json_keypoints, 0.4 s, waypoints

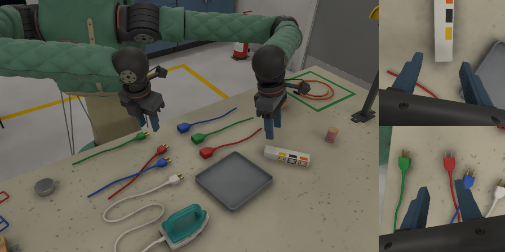R 586 313 920, -19 11 -98, 49 87 1, 37. L 576 672 898, 9 20 -98, 85 -52 -3, 52. Camera 1285 433 1462, -79 -1 -62, -1 100 0
{"right": {"points": [607.9, 299.7, 1037.4, 572.0, 288.2, 920.1, 599.4, 337.6, 920.4]}, "left": {"points": [564.7, 647.9, 1014.6, 606.5, 652.9, 896.6, 545.0, 690.5, 898.4]}}

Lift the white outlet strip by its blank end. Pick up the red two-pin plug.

{"right": {"points": [601.1, 320.6, 976.0, 559.1, 314.9, 860.2, 591.9, 361.1, 859.9]}, "left": {"points": [567.3, 647.9, 977.0, 611.0, 665.6, 860.9, 542.8, 689.0, 861.2]}}
